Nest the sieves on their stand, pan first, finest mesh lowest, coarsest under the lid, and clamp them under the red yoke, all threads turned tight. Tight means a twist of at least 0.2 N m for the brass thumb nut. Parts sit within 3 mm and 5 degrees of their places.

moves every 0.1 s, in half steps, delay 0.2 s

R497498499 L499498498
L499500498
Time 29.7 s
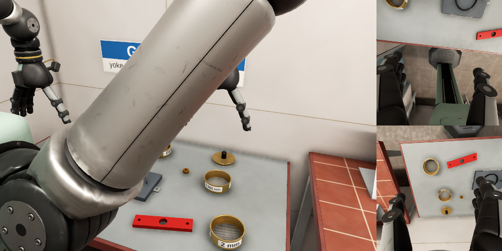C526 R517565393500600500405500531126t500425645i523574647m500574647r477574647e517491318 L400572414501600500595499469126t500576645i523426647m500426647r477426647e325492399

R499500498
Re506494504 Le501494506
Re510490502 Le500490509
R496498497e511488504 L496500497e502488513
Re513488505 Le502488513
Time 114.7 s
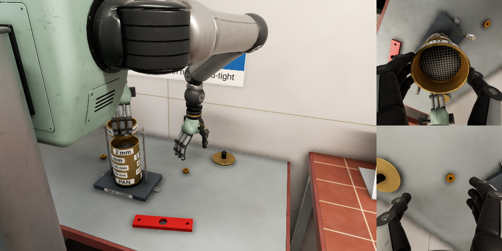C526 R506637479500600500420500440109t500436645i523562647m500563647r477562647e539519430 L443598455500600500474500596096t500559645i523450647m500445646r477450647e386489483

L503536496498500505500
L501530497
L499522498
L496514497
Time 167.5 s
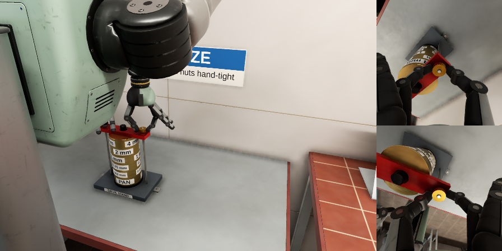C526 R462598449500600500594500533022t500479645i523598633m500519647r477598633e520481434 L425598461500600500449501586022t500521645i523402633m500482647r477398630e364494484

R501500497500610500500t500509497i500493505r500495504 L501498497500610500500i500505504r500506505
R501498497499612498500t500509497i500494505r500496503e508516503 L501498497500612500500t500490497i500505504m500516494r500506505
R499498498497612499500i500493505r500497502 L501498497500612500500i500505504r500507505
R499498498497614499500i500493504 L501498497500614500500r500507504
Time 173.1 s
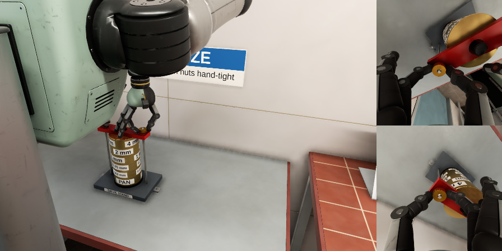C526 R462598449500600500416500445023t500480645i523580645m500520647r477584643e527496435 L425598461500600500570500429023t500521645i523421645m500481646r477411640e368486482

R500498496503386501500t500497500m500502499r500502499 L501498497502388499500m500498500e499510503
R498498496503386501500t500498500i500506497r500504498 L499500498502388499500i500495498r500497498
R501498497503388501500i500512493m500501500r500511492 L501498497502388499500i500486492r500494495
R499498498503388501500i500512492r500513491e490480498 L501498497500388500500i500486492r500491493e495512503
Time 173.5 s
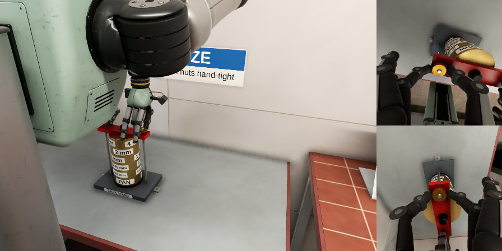C526 R462598449500600500485500401027t500477645i523584643m500522646r477585642e526492435 L425598461500600500600500504027t500523645i523421645m500479646r477411640e366488483

R501500497502388499500i500510493r500508494 L499498498500388500500i500487492r500493495
R501500497502388499500i500508493r500506495 L501498497502386499500i500490492r500493495
R499498498501388502500i500507494r500504497 L500500496502386499500r500496497e499510503
R498498496501388502500t500503500m500497500r500508493 L501500497502388499500t500497500i500494494m500503500r500493494
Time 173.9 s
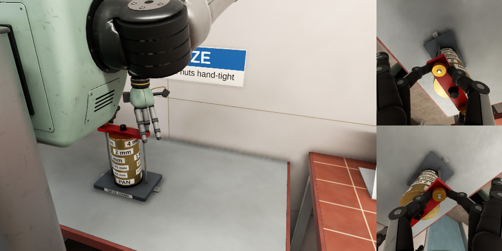C526 R462598449500600500571500429029t500476645i523598633m500523646r477595636e523488435 L425598461500600500555500583029t500524645i523404635m500478646r477404635e365491483

R501498497503388501500t500504500m500495500e487476497 L501498497500388500500t500495500m500505500
R501498497503388501500t500504500 L501498497500388500500t500495500
R499498498503388501500t500504500i500503497m500495500 L498498496502388499500t500495500m500505500e495510503
Rt500502500m500496499 L498498496502440499500t500497499i500495496m500504499
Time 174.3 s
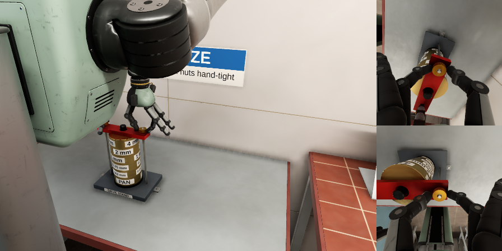C526 R462598449500600500600500495024t500478645i523600632m500520647r477599632e521483434 L425598461500600500485500599023t500521645i523403634m500480647r477398630e364493484

R501498497500526500500t500505498i500500499m500490496r500500499 L498500496500526500500t500494497i500498498m500511496r500503502
R501498497498590501500t500509497i500497502m500485494r500497503 L501500497498588501500t500490496i500502501m500516493r500506505
R501500497497610499500i500495504m500484494r500494505e513520503 L501498497498610501500t500490496i500506504m500516494r500506505e505488497
R500498496497612499500t500510496i500495504m500484494r500494504 L501498497500612500500t500490496i500505504r500506505
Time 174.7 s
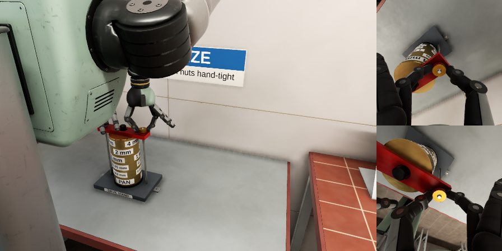C526 R462598449500600500599500512021t500480645i523598634m500518646r477598633e522484434 L425598461500600500469500595020t500520645i523402633m500482646r477400631e364494484

R498498496499612498500t500510496i500497502r500494504 L501498497500612500500i500503502r500506505
R499498498499612498500i500498501r500495503 L501498497500612500500t500490497r500507505e505488497
R501498497498612501500i500498501r500493504 L501498497500612500500i500501501r500507504
R500498496500612500500i500496502r500493504e509516500 L501498497500612500500i500503502r500504503
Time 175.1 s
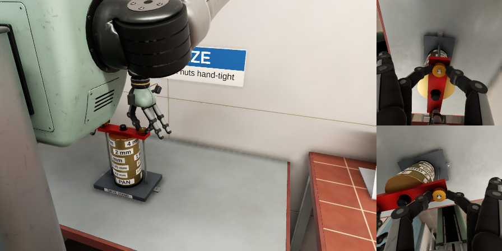C526 R462598449500600500568500427019t500481644i523590639m500518646r477590639e524488435 L425598462500600500559500581019t500519644i523410640m500483646r477408638e365491483

R501498497499612498500i500495503r500493504 L501498497500612500500r500505503
R499498498497612499500t500510497i500495503r500494503 L500498496500612500500e507486496
R499498498498612501500i500495503 L500498496501610502500m500516494r500502501
R501498497500614500500 L500498496499614503500r500502501
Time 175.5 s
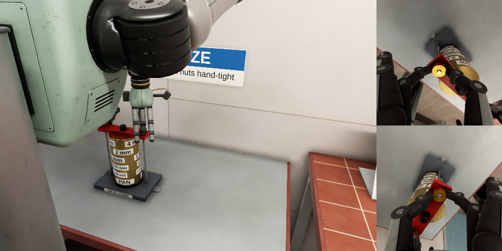C526 R462598449500600500502500400019t500481644i523586641m500518646r477583643e526492435 L425598462501600500598499521019t500519645i523413641m500483646r477413641e366488483

R501498497499612498500i500498501r500497501e505516502 L500498496498614501500
R499498498497612499500t500505498i500500499m500492497r500499501 L498498496500612500500t500495498m500508497
R499498498497612499500t500499500i500501499m500499500r500501500 L498498496500612500500t500501500m500501500r500499500e506486495
R501498497500562500500i500502499m500501500 L499498498500562500500m500499500
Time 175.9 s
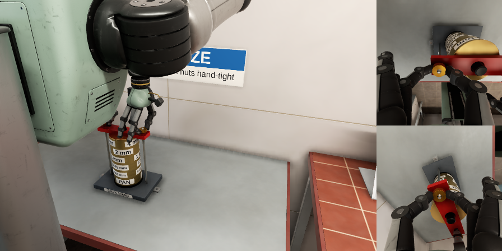C526 R462598449500600500427500432019t500481644i523582644m500518646r477579644e527496435 L425598461500600500581500441019t500519645i523413641m500482646r477416643e367486482

R501500497500474500500t500499500 L501498497500474500500t500501500
R499500498500410500500t500499500e494484501 L499498498500410500500t500501500m500499500
R499500498503390501500m500500499 L499500498500390500500t500502500
R499498498503388501500t500497500m500502500e493478499 L499500498502388499500t500503500m500499499e497512504
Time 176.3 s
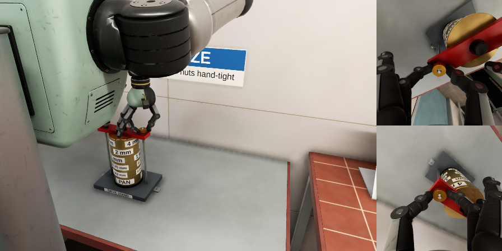C526 R462598449500600499423500437023t500479645i523584643m500520647r477581644e527496435 L425598461500600500577500436024t500521645i523413641m500480647r477414642e367486482

R501498497503388501500 L501500497502388499500
R498498496503388501500m500501500 L501498497502388499500t500501500i500494496m500498500r500497498
R500498496502388499500i500509494m500501500r500511494e490480498 L501498497500388500500i500492494r500489492e496512504
R499498498500388500500i500513492r500516490 L499498498500388500500r500490493
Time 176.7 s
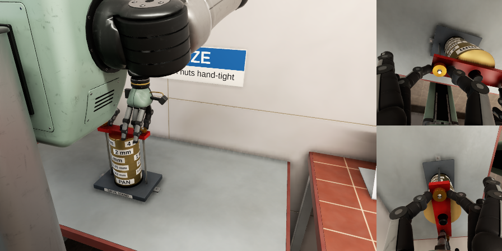C526 R462598449500600500484500401027t500477645i523584643m500521647r477581644e526492435 L425598461500600500600500504027t500524645i523413641m500479646r477414642e366489483

R499498498501388502500i500513491r500514490 L499498498502388499500i500493494
R499500498503388501500i500510492r500508493e492480497 L501498497502388499500i500491493m500499500r500489491e497510504
R501498497503388501500i500507494r500507495 L501500497500388500500r500492493
R500498496503388501500t500503500m500496500r500509492 L501498497500388500500t500497500i500495496m500503500r500494494
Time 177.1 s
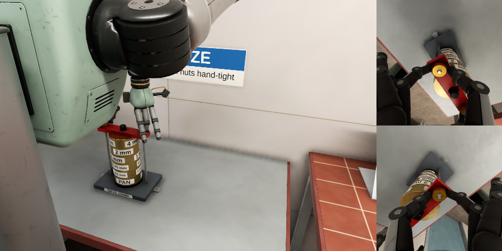C526 R462598449500600499563500422028t500476645i523596634m500522647r477594637e523488435 L425598461500600500564500577028t500524645i523404634m500478646r477405636e365491483

R500498496503386501500t500504500m500495500e489480496 L500498496500386500500t500495500m500505500e496510502
R501498497503388501500t500504500m500495500 L498500496502388499500
R499498498501388502500t500504500i500501499m500498500 L499498498502388499500t500501500m500505500
R499500498500438500500t500501500m500496499r500501500 L501498497500438500500t500497499m500505498r500496497
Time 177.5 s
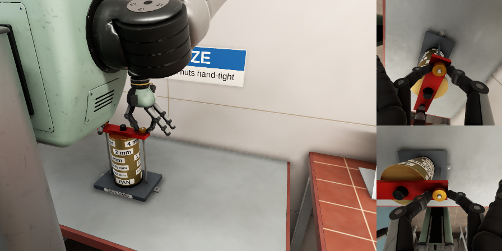C526 R462598449500600500600500495023t500479645i523602630m500519647r477601630e521483434 L425598461500600500485500599024t500522645i523398629m500480647r477402633e364493484

R499500498500528500500t500505498i500497502m500490496r500498502e501502502 L501500497500528500500t500493497i500503503m500511496r500499499e506494499
R501500497500590500500t500508497i500494505m500483494r500494505 L499500498500590500500t500489496i500507506m500515494r500503502
R501500497497610499500t500509496i500494505m500482493r500494505 L501498497500610500500i500508506r500506505
R500498496497612499500t500510497i500494505r500494505 L501498497501612502500t500490497i500507506m500515494r500506505e508488498
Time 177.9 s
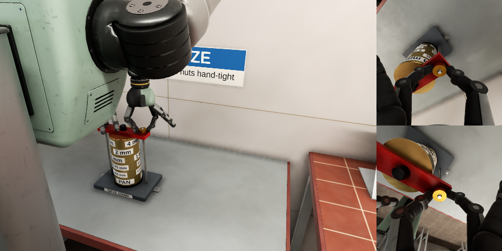C526 R462598449500600500599500511020t500480644i523600631m500518647r477602630e521483434 L425598461500600500469500595020t500520644i523399631m500483646r477401632e364493484

R498498496499612498500i500494505m500484494r500494505 L501498497501612502500i500506505r500507505
R499498498500612500500i500493505r500493505e512518501 L501498497498612501500i500507504
R499498498498612501500i500493504r500493505 L501498497498612501500i500505503
R499498498497612499500i500493504r500493504 L501498497500612500500r500505503e505486497
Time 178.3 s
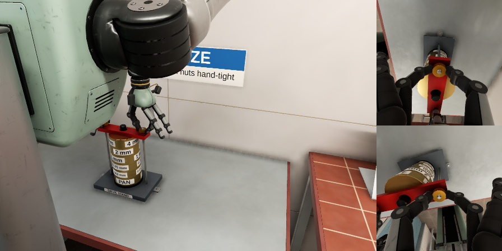C526 R462598449500600500575500434019t500481644i523593637m500517646r477594636e524488435 L425598461500600500550500587019t500520644i523407637m500483646r477409638e365491483

R501498497499612498500i500493504r500493504 L501498497500612500500
R501500497499612498500i500493504r500494504e505516502 L501498497500612500500r500505503
R501500497497610499500i500493504r500494503 L501498497500610500500
R499498498498612501500 L501498497500612500500e507486496
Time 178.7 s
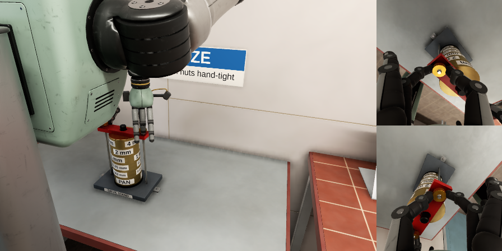C526 R462598449500600500501500400019t500481644i523585642m500517646r477586641e526492435 L425598461500600500598500521019t500519644i523416643m500483646r477414641e366489483

R501498497500614500500 L501498497498612501500r500502501
R501500497499612498500t500505498i500500499m500491497r500501499 L500498496498612501500t500495499i500497498m500508498r500501500
R499500498497612499500t500499500i500502499m500499500r500503499e505518502 L500498496500614500500t500501500i500499500m500501500r500499500e509490495
R499498498497588499500m500501500 L498498496500588500500m500500499
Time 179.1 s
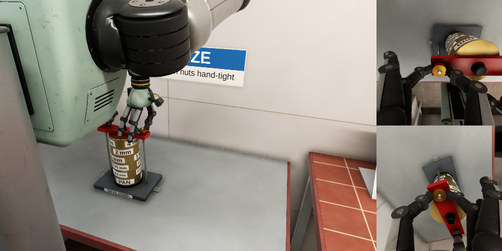C526 R462598449500600500420500440019t500481644i523579645m500518647r477581644e528497435 L425598461500600500575500433020t500519644i523416643m500482646r477417643e367486482

R501498497500542500500t500499500 L499498498500542500500t500501500m500500499
Rt500499500 Lt500501500m500500499r500500499
Rt500499500m500501500 Lt500501500m500499500
R499500498500500500500t500497500m500502500 Lt500503500i500497498m500498500
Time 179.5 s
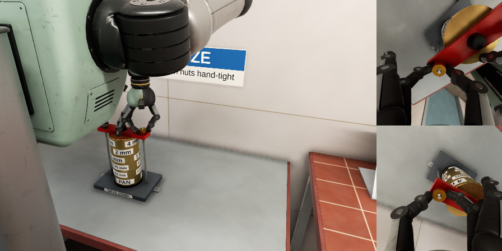C526 R462598449500600500403500476023t500479645i523581644m500520647r477583643e528498435 L425598461500600500543500409023t500521645i523416643m500481646r477415643e368485482

Rm500503499 Lm500498500r500501500
Rt500497500i500504498r500503498 Li500496497m500498500r500492495
Ri500512493m500502500r500511493 L501498497501500502500i500490493m500498500r500488493
R498498496500476500500i500513492r500512492 L501498497501476502500t500501500i500488492r500481487
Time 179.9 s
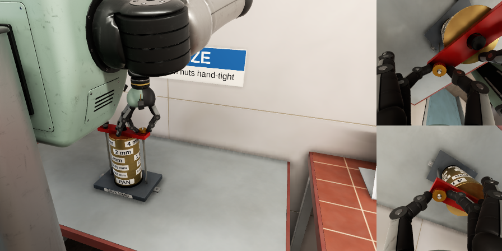C526 R462599449500600500403500476027t500477645i523581644m500522646r477583643e528498435 L425598462500600500543500410027t500524645i523414642m500479646r477421646e368485482

R498498496502432499500i500512492r500512492 L501498497502430499500i500489491r500487491
R499498498503400501500i500509493r500509492 L498498496502398499500i500493494e495510503
R499498498503388501500i500508494r500507494 L498498496502390499500r500494495
R501498497502388499500e493478499 L501498497502390499500i500497498
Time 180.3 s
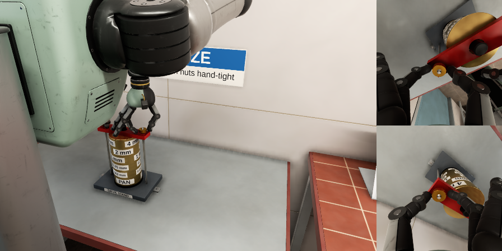C526 R462598449500600500416500445030t500475645i523596635m500523647r477597634e527496435 L425598461500600500571500429030t500525645i523403634m500477646r477404635e368486482

R501498497502388499500r500503498 L501500497502388499500r500496496
R499498498501388502500i500502498 L499498498502388499500i500496496r500497497e495510503
R499498498501388502500 L499498498502388499500
R501498497503388501500i500501499e490478498 L501498497502388499500r500496496
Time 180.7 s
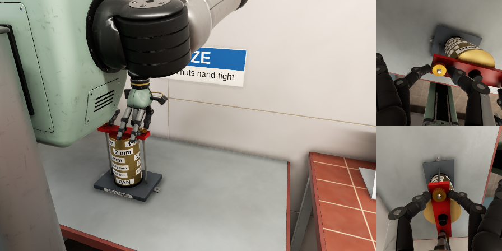C526 R462598449500600500495500400030t500475645i523602630m500523647r477603629e526492435 L425598461500600500599500515030t500525645i523400632m500477646r477400632e367488483

R501498497503388501500 L501500497502386499500
R498498496503390501500 L501498497501388497500e496512502
R499500498502388499500 L499498498500390500500
R501500497502388499500 L499498498500388500500
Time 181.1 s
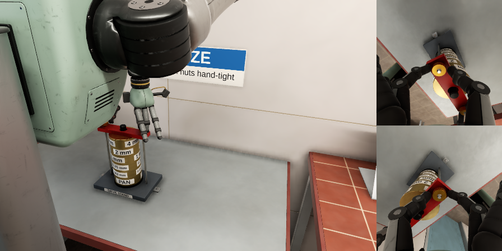C526 R462598449500600500563500422030t500475645i523602629m500523647r477603629e524488435 L425598461500600501563500577030t500525645i523398629m500477646r477400632e365491483

R501498497501388502500e489478496 L501500497502388499500e496510502
R501498497501388502500 L501500497502388499500
R498498496503388501500 L500498496502388499500
R498498496503414501500t500503500m500496500 L500498496502414499500t500497500m500502500r500497497e495506503
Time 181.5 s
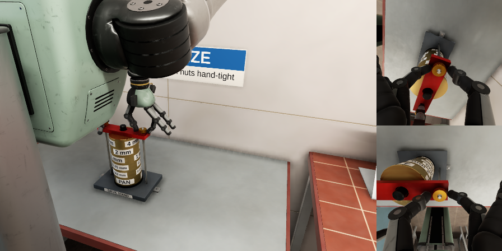C526 R462598449500600500600500495030t500475645i523603629m500523647r477603629e521483434 L425598462500600500485500599030t500525645i523398629m500477646r477400632e365493484

R501498497500458500500t500504500m500495500 L499498498500458500500t500495500m500504500
R501500497500510500500t500504500m500495500 L499498498500510500500
R501500497500560500500t500504500m500499500 L501500497500560500500t500495500m500504500
R501498497500590500500t500504501e510514502 L501500497498590501500t500495500m500504500
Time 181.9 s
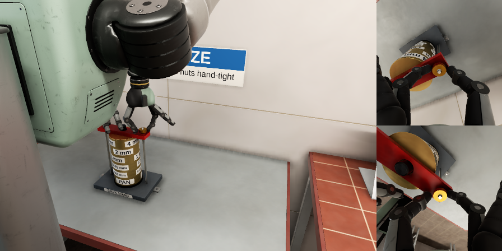C526 R462598449500600500591500542025t500478645i523603629m500520647r477603629e520482434 L425598462500600500441500581025t500522645i523398629m500480646r477401632e364494484

R501498497498600501500t500504500 L501498497498600501500t500496499m500506499r500497497
R501500497497600499500t500504498i500499501m500490497 L501498497500600500500t500487495i500503503m500520492r500499499e507486496
R501500497499598498500t500513494i500495505m500475490r500497503 L501500497500600500500t500479490i500506505m500532484r500502502
R501500497499600498500t500522490i500494505m500464482r500494505 L501498497500600500500t500476488i500506505m500535481r500505504
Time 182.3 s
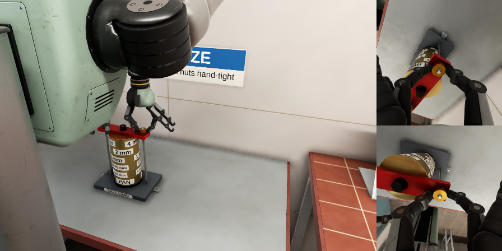C526 R462598449500600500595500469022t500480645i523602629m500520647r477603629e522485435 L425598462500600500511500599020t500519645i523398630m500482646r477402633e365492484

R501498497498600501500t500524489i500494505m500463480r500492506e509516500 L501498497498600501500t500475488i500506505m500535481r500506504
R502498499500600500500t500525488i500494505r500494505 L501498497499598503500i500506505r500506504
R502498499499600498500i500494505r500494505 L500498496501600502500i500507505r500505504e510486497
R501498497497600499500i500493505r500493505 L500498496500600500500i500507504r500507504
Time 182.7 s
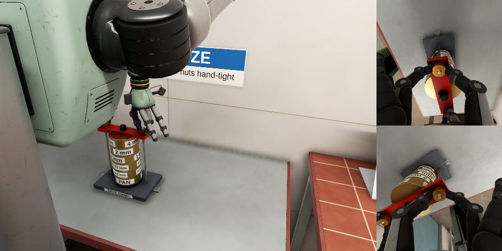C526 R462598449500600500557500418019t500481645i523597634m500517646r477596635e524489435 L425598462500600500569500572018t500518644i523404635m500483646r477408638e366491483

R501498497500600500500r500495504 L500498496500600500500i500506504
R501498497500598500500e507514501 L499498498498598501500i500507504e503488496
R500498496497598499500t500524489i500497502r500497502 L498498496498598501500i500507504r500504502
R500498496497600499500 L498498496500600500500i500505502r500505502
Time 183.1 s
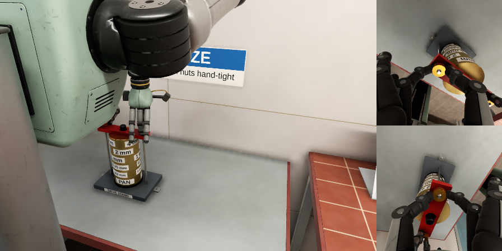C526 R462599449500600500486500401018t500482644i523589640m500518646r477590639e526493435 L425599462500600500600500506018t500518644i523412640m500483646r477415642e367488483

R500498496499600498500 L499498498500600500500i500504502
R498498496500600500500e506516499 L499498498500600500500i500503501r500504502e509486495
R499498498500600500500 L499498498500600500500i500504502
R499498498500578500500t500512495m500481492 L499498498501578502500t500487495i500501500m500519492r500501500
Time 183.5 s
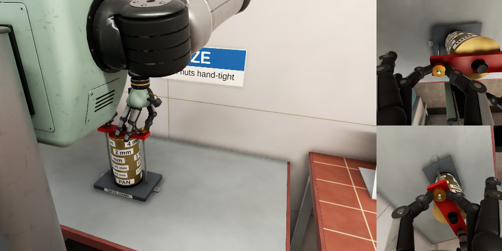C526 R462599449500600500423500436018t500482644i523587641m500517646r477587641e527497435 L425599462500600500578500437018t500518644i523419644m500483646r477420644e368485482

R499498498500538500500t500499500m500499500 L499498498500538500500t500501500i500498499m500501500r500499499
Rm500501500 L499498498500510500500m500499500
hold
Rt500500499 Lt500500499
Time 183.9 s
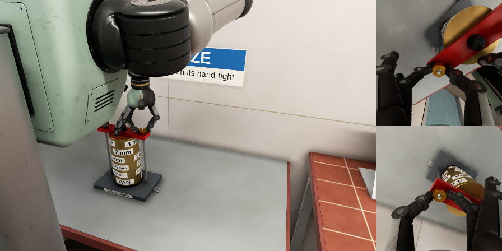C526 R462599449500600500403500476021t500480644i523587641m500519647r477587641e528499435 L425598461500600500543500410021t500520645i523420644m500481646r477421644e369484481

Rt500499500m500501500 Lt500501500m500500499
Rt500495500i500501499m500505500r500501499 Lt500504500i500498499m500496500r500498499
Rt500494500i500508494m500506499r500508494 Lt500505500i500489494m500494500r500488494
Ri500509493m500504500r500512491 Lt500505500i500484490m500496500r500484491
Rt500498500i500511492 Lt500503500i500485490m500498500r500487491
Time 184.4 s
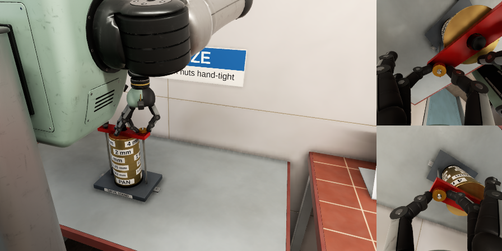C526 R462599449500600500403500476027t500477644i523587641m500522647r477587641e528499435 L425598461500600500543501410027t500523645i523418643m500479646r477419643e369484481

Ri500509493r500508493 Lt500501500i500489492r500489492
Ri500507495r500505496 Li500493494r500492494
Rr500504497 Lr500494495
Ri500502498
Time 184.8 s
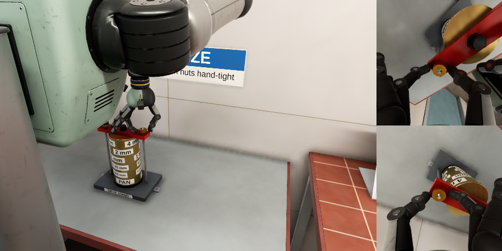C526 R462599449500600500403500476033t500474644i523599632m500525647r477599632e528499435 L425598461500600500543500410033t500526645i523400632m500476646r477401632e369484482

hold
R500498496500476500500m500498499 L499498498500484500500t500499500i500496496m500501500
R500498496500434500500t500503499i500501499m500493498r500499501e497486499 L499498498500454500500t500496499i500497497m500506499r500498498
R500498496500404500500t500500501i500503497m500499500r500500499 L499498498500432500500t500499500i500495496m500501500r500497497
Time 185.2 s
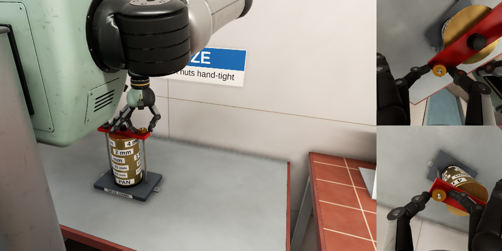C526 R462599449500600500404500474033t500474644i523600632m500525647r477603629e528498435 L425598462500600500544500410033t500526645i523402633m500476646r477401632e368484482

R498498496501392502500t500502500i500503497m500498500r500500499 L498498496500426500500t500496499i500496497m500506499r500497498
R499498498501392502500t500500501i500504496m500502501r500501499e495482498 L500498496502426499500t500501501m500498501r500496496e499506503
R499498498503390501500 L501498497502426499500i500497497
R499498498503390501500r500503498 L501498497502426499500
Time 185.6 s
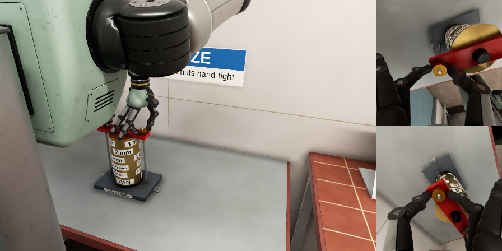C526 R462598448500600499443499418029t500475645i523599632m500522646r477600632e527494435 L425598461500600500581500441026t500524644i523400631m500480646r477400632e367486482

R501500497503392501500r500503497 L501498497500426500500t500501500
R501500497503392501500m500501500r500502498e492480497 L499498498500424500500e496508502
R498498496503392501500 L501500497502424499500
R499498498503390501500 L501500497502426499500
